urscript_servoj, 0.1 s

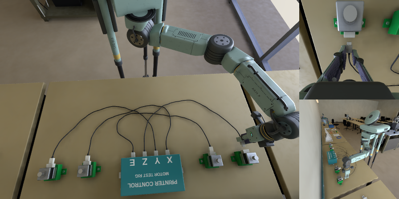R joints -52 96 86 54 -93 -97 13, 832 284 58, 1 0 -100, -26 -97 0, 16. Torso joints 618. Base. Camera 791 -156 711, -39 15 -91, 32 95 1
servoj([-0.9117, 1.6817, 1.5009, 0.9376, -1.6209, -1.6864, 0.2253])
rq_move(221)
set_torso([0.618])
set_base([0.000, 0.000, 0.0000])

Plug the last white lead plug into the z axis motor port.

servoj([-0.8779, 1.6811, 1.5014, 0.8899, -1.6142, -1.6877, 0.2397])
rq_move(255)
set_base([0.000, 0.000, -0.0001])
